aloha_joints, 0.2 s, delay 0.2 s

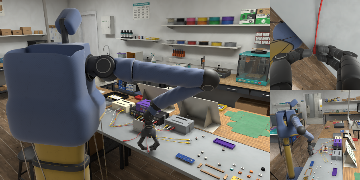R joints -26 88 -26 138 -51 -37 -163, 253 -460 24, 0 0 -100, 29 -96 0, 15, tips 0 -19 159, 15 18 160, -15 18 160. Torso joints 905. Base. Camera -1071 -642 890, 93 19 -30, 20 -98 -1
[-0.452, 1.537, -0.451, 2.403, -0.885, -0.647, -2.846, 0.10, 0.000, -0.019, 0.159, 0.015, 0.018, 0.160, -0.015, 0.018, 0.160, 0.905, 0.000, 0.000, 0.000]

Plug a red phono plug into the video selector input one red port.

[-0.413, 1.436, -0.448, 2.354, -0.970, -0.679, -2.869, 0.10, 0.000, -0.019, 0.158, 0.015, 0.018, 0.160, -0.015, 0.017, 0.160, 0.905, 0.000, 0.000, 0.001]
